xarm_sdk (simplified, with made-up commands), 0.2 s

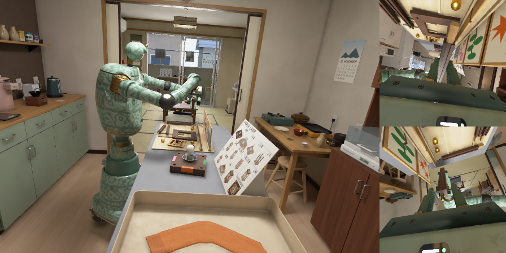R 525 22 1124, 6 70 -71, -100 8 0, 41. L 533 126 1025, -7 -87 -49, 100 -8 1, 19. Base. Camera 443 -1563 1405, 4 95 -30, 100 -2 7
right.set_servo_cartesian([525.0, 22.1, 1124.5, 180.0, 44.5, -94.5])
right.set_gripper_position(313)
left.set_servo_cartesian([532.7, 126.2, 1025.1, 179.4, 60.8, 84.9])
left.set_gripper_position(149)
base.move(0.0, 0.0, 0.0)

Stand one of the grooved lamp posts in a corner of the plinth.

right.set_servo_cartesian([524.8, 21.7, 1124.8, 180.0, 44.5, -94.5])
right.set_gripper_position(4)
left.set_servo_cartesian([532.6, 126.2, 1025.2, 179.4, 60.9, 84.9])
left.set_gripper_position(73)
